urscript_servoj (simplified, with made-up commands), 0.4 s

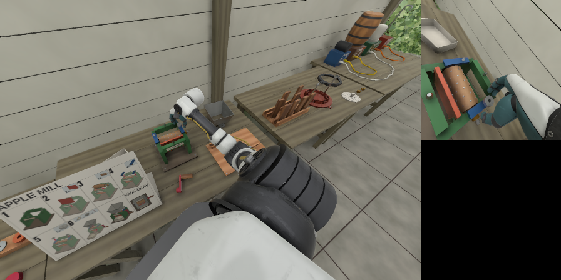R joints 20 31 95 36 -76 -6, 529 -388 927, 0 0 -100, 99 16 0, 48, tips 15 15 124, 23 78 125, 6 78 126, -10 40 66, -22 39 60. Torso joints 399. Base. Head -50 51. Camera 45 -63 1495, 39 -48 -79, -77 -64 1
servoj([0.3413, 0.5424, 1.6572, 0.6239, -1.3300, -0.1068])
rq_move(128)
set_thumb([0.015, 0.015, 0.124])
set_index([0.023, 0.078, 0.125])
set_middle([0.006, 0.078, 0.126])
set_ring([-0.010, 0.040, 0.066])
set_little([-0.022, 0.039, 0.060])
set_torso([0.399])
set_base([0.000, 0.000, 0.0000])
set_head([-0.8797, 0.8947])

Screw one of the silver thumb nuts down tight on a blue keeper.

servoj([0.3393, 0.5437, 1.6432, 0.6337, -1.3225, -0.1117])
rq_move(164)
set_thumb([0.015, 0.023, 0.124])
set_index([0.023, 0.071, 0.125])
set_middle([0.006, 0.071, 0.125])
set_ring([-0.010, 0.041, 0.066])
set_little([-0.021, 0.039, 0.060])
set_base([0.000, 0.000, 0.0001])
set_head([-0.8781, 0.8940])
